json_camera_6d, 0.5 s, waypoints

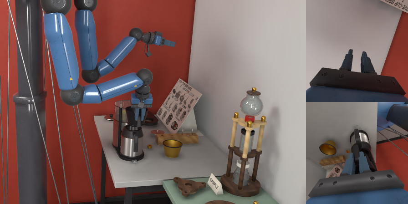R -65 71 1696, -12 81 58, -98 -1 -20, 17. L 103 -328 2018, 87 14 48, -43 -28 86, 27. Base. Camera 781, 7 -96 -28
{"right": {"position": [-0.065, 0.071, 1.696], "rotation": [0.152, 0.592, -0.792, -0.981, -0.010, -0.196], "gripper": 0.017}, "left": {"position": [0.103, -0.328, 2.018], "rotation": [-0.252, 0.951, 0.178, -0.432, -0.275, 0.859], "gripper": 0.027}, "base": [0.000, 0.000, 0.000]}

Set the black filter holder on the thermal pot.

{"right": {"position": [-0.076, 0.075, 1.702], "rotation": [0.210, 0.593, -0.777, -0.967, 0.007, -0.256], "gripper": 0.000}, "left": {"position": [0.103, -0.328, 2.018], "rotation": [-0.252, 0.951, 0.178, -0.432, -0.275, 0.859], "gripper": 0.027}, "base": [0.000, 0.000, 0.000]}
